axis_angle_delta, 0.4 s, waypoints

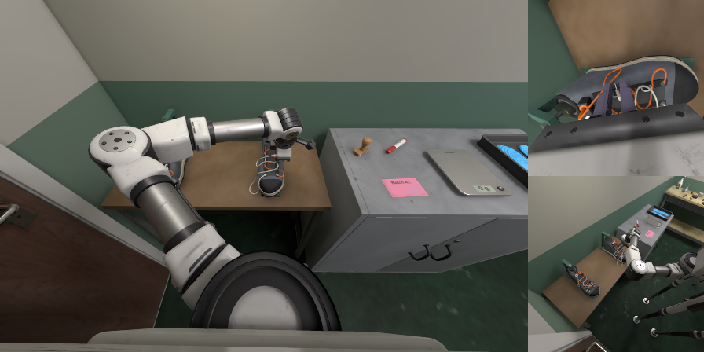R 749 -58 125, 43 0 -90, -90 0 -43, 15. Base. Camera 246 1 601, 63 1 -77, 1 -100 0

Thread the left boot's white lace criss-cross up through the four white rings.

position: 0.0 0.0 -0.1; rotation: -0.22 0.09 -0.97 0.1; gripper: 0.0
base: 0.0 0.0 0.0
